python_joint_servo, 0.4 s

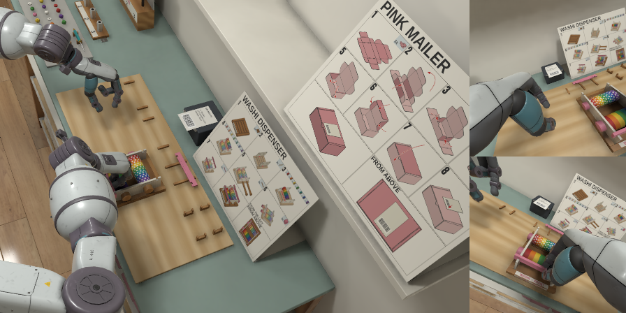R joints 101 35 -101 115 37 -71 96, 655 14 83, -4 12 -99, 100 0 -4, 1, tips 21 46 154, 29 66 155, 6 68 154. L joints 65 58 -46 112 51 -61 53, 724 243 153, 1 -30 -95, -100 -2 0, 14, tips 22 -34 153, 23 -83 155, 9 -54 93. Torso joints 476. Base. Camera 403 -839 1388, 39 48 -79, 88 -45 16
right.servo_j([1.767, 0.607, -1.768, 2.014, 0.640, -1.245, 1.671])
right.gripper.move(0.001)
right.move_thumb(0.021, 0.046, 0.154)
right.move_index(0.029, 0.066, 0.155)
right.move_middle(0.006, 0.068, 0.154)
left.servo_j([1.126, 1.007, -0.809, 1.953, 0.895, -1.062, 0.929])
left.gripper.move(0.014)
left.move_thumb(0.022, -0.034, 0.153)
left.move_index(0.023, -0.083, 0.155)
left.move_middle(0.009, -0.054, 0.093)
torso.move(0.476)
base.move(0.000, 0.000, 0.000)

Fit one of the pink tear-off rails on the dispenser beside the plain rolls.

right.servo_j([1.758, 0.606, -1.792, 2.036, 0.552, -1.258, 1.716])
right.gripper.move(0.000)
right.move_thumb(0.023, 0.065, 0.147)
right.move_index(0.029, 0.052, 0.149)
right.move_middle(0.006, 0.062, 0.151)
left.servo_j([1.127, 1.007, -0.809, 1.953, 0.894, -1.063, 0.930])
left.move_thumb(0.022, -0.033, 0.153)
left.move_middle(0.008, -0.054, 0.093)
